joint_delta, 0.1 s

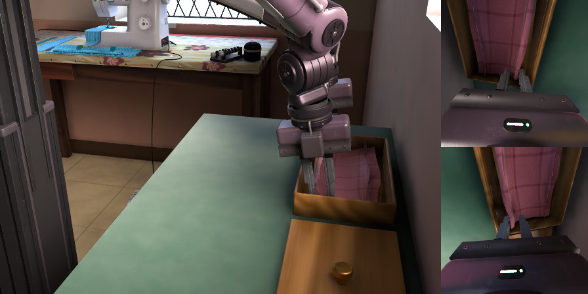R joints 60 6 -107 57 -49 -23 48, 499 -23 40, 19 0 -98, 98 -1 19, 20. L joints 14 20 -25 72 -40 -59 -29, 501 194 40, 19 0 -98, -98 0 -19, 20. Torso joints 931. Base. Camera 514 -738 428, -23 88 -41, 97 25 -1

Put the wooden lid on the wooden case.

R516522516544475488520503 L487497532540461466524507 B500500500
